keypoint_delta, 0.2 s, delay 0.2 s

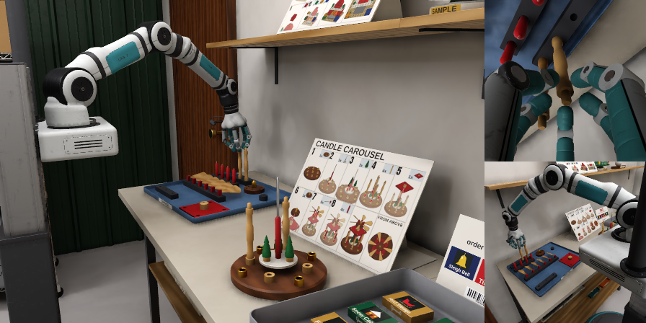R -20 348 1829, 18 98 5, 95 -19 24, 30, tips 0 -23 147, 22 -7 147, 14 18 147, -14 19 147, -22 -7 147. Base. Camera 506, -1 22 98, 100 2 0

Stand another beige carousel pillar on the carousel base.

R499531500496500498505498500t500499500i500500499m500500500r499501500l499500500 B500500500
